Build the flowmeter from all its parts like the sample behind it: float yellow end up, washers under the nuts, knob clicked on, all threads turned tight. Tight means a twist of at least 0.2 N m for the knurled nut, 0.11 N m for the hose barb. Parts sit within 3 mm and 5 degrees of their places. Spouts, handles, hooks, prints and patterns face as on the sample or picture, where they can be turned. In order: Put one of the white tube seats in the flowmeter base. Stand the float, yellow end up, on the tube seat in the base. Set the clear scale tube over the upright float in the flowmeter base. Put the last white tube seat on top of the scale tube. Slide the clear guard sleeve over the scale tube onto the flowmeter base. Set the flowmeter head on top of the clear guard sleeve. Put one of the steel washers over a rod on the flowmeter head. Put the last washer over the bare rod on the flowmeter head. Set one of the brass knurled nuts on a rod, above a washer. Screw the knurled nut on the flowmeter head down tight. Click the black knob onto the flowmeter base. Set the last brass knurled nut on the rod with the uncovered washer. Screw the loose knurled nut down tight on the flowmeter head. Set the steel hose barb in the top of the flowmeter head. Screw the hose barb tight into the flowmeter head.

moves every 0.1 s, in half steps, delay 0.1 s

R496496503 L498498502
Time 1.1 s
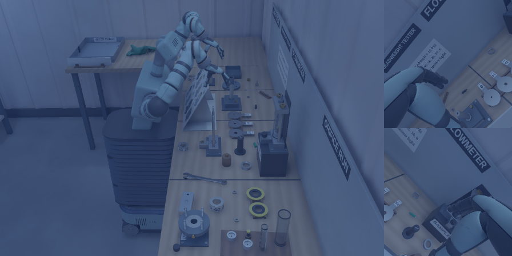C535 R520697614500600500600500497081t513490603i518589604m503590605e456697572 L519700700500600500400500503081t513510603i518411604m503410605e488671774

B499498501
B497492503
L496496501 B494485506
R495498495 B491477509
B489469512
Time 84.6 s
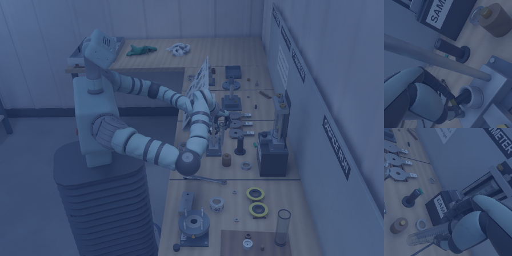C535 R523726570500600500589500547017t513524604i520553605m505554605e487708491 L516772625502596527400500507004t513474604i514451606m506463559e439729668

L497492495494500501500
L497492495494500501500
L497490495492500501500
L497492495490500500500
L499494496490500500500t502497499i500504499
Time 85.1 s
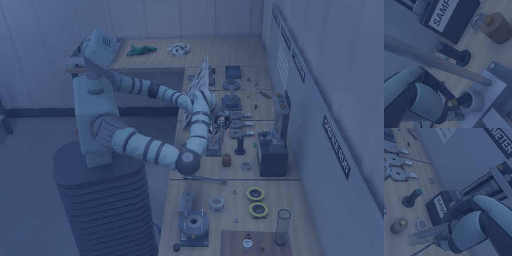C535 R523726570500600500589500547017t513524604i520553605m505554605e487708491 L516770624501598521400500507004t512474604i514451606m506463559e439729668

L498494498
hold
hold
L498496498496500499500
L498496498492500501500
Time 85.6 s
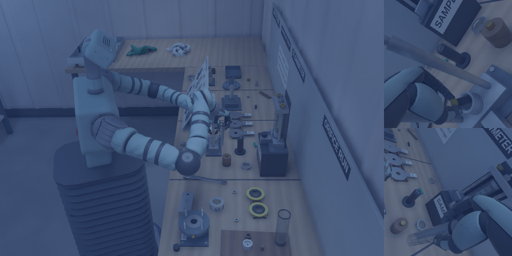C535 R523726570500600500589500547017t513524604i520553605m505554605e487708491 L516770623501598518400500507004t513474604i513451606m506463559e438729669

L496496497490500500500
L497494495490500500500
L499494496490500500500
L499496496490500500500
L499496494490500500500
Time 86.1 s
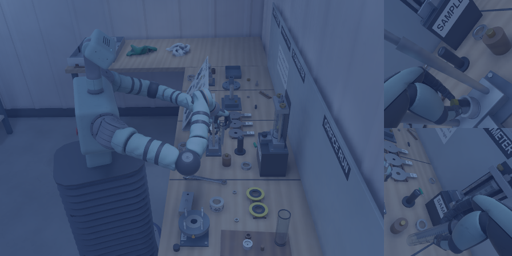C535 R523726570500600500589500547017t513524604i520553605m505554605e487708491 L516769622501600508400500507004t514474604i513451606m506463559e437730670

L497496495490500500500
L497496495492500501500
L497496495494500501500
L498498498
hold
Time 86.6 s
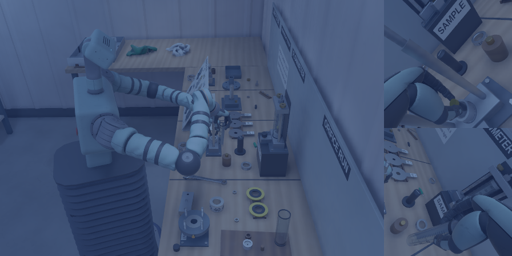C535 R523726570500600500589500547017t513524604i520553605m505554605e487708491 L516769620500600501400500507004t514474604i513451606m506463559e437730670

hold
L498494502t499496499
hold
L497494504
L497494506
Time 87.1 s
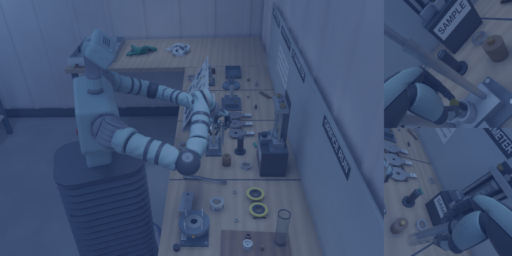C535 R523726570500600500589500547017t513524604i520553605m505554605e487708491 L516769620500600500400500507004t513474604i513451606m506463559e437730670

L499496506
L499498506
L497500504
hold
hold
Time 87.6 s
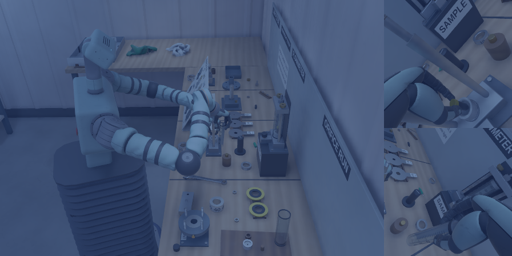C535 R523726570500600500589500547017t513524604i520553605m505554605e487708491 L517769622500600500400500507004t513474604i513451606m506463559e436730671

hold
L498494500
hold
L498494500502500498500
L496494497509500495500
L496496497513500494500
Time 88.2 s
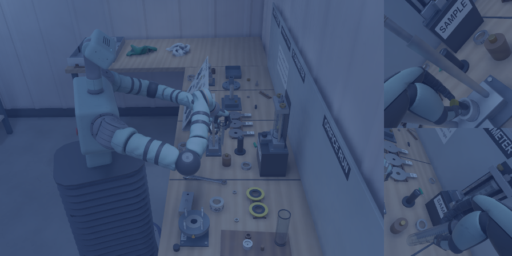C535 R523726570500600500589500547017t513524604i520553605m505554605e487708491 L517769621500600501400500507004t513474604i513451606m506463559e436730671

L496498497513500494500
L496498497509500495500
L496498499506500499500
hold
L498500500
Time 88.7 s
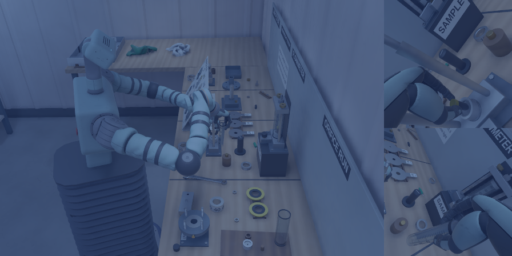C535 R523726570500600500589500547017t513524604i520553605m505554605e487708491 L516769621504599511400503507004t513474604i513451606m506463559e437730669

hold
hold
hold
Lt500498500i500502500
Lt500499500i500501500
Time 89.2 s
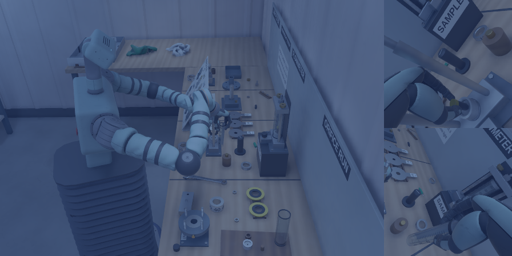C535 R523726570500600500589500547017t513524604i520553605m505554605e487708491 L516769621504599511400503507004t513474604i513451606m506463559e437731669

Lt500501500i500499500
Lt500502500i500498500
Lt500503500i500497500
Lt500503500
Lt500507500i499491499m500500501
Lt500505500m500500502
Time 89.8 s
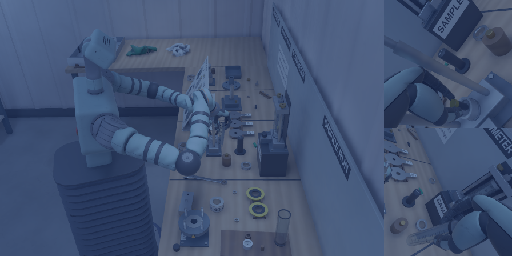C535 R523726570500600500589500547017t513524604i520553605m505554605e487708491 L516769621504599511400503507009t513477604i513448606m506463559e437731669

Lt500503500
Lm500500502
hold
hold
Lm500500501
Li500501500
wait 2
L498486502
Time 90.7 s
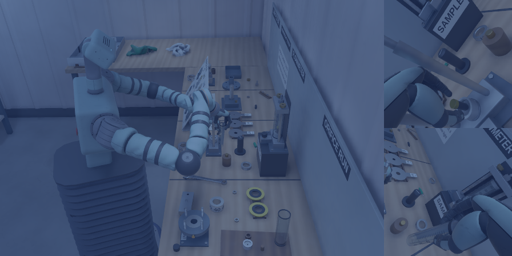C535 R523726570500600500589500547017t513524604i520553605m505554605e487708491 L516769621504599511400503507017t512481604i512440605m506463562e437731669

L496472501
L491456503500502500500
L485444506498502500500
R490494509500502500500 L461448514498502500500
R483488519500506500500 L438458522498504502500
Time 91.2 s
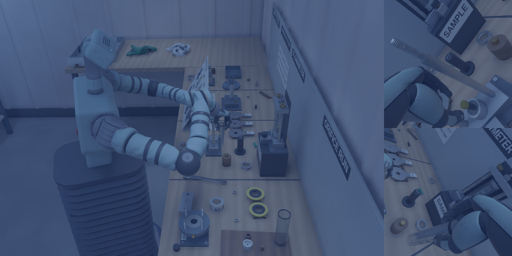C535 R523726570500600500589500547017t513524604i520553605m505554605e487708491 L515761622504599510400503508017t512481604i512441605m506463562e437727672

R469480539498510500500 L418464529498504502500e458484558
R456474556498516500500 L407464535496504501500
R448468570496520499500 L409458546495504503500
R444462582496522499500 L422448556497504504500
R447460588496524499500e516428608 L445438564497504504500
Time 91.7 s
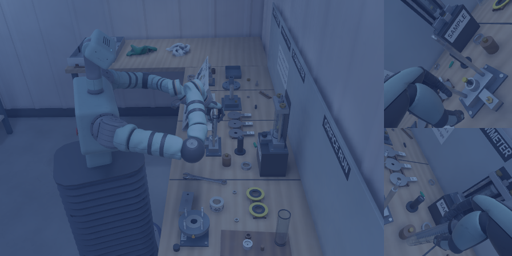C535 R514721582500600498593500536017t513524604i520553605m505554605e492699503 L494750630504600507401503512017t512481604i512441605m506463562e425723688

R455462590496524499500e505432614 L464430569497504506500
R469472586498524500500 L482424574497504504500
R485488579498524500500 L490420573495506503500
R501518565498522500500 L480422572
R518550552498522498500 L464426567498504502500
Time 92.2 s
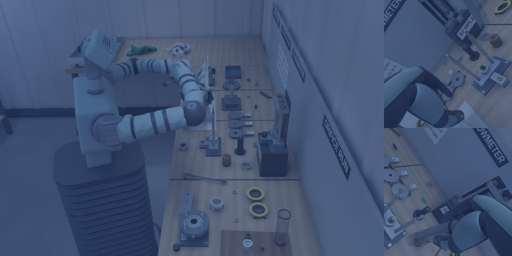C535 R505714606500600494599501513017t513524604i520553605m505554605e493681532 L485731649502600504401501516017t512481604i512441605m506463562e410707701

R532572542498524498500e487552563 L447434560498504502500
R536582538498522500500e484564558 L432442554495504503500e412454518
R533578532498520500500 L430456543
R528566525498518498500 L434468532498504502500
R520548515500512498500 L450478518
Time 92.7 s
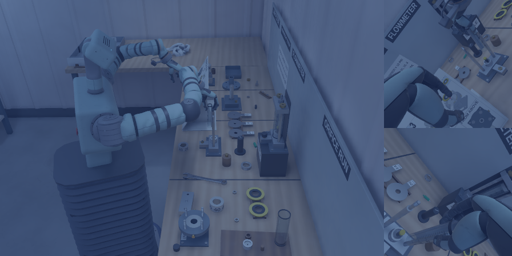C535 R513732619499600490600500492017t513524604i520553605m505554605e488691550 L470715666501600501402501520017t512481604i512441605m506463562e387692707

R513530508502506498500 L470486507
R508514501 L488494502
hold
hold
Rt499511497m501494498
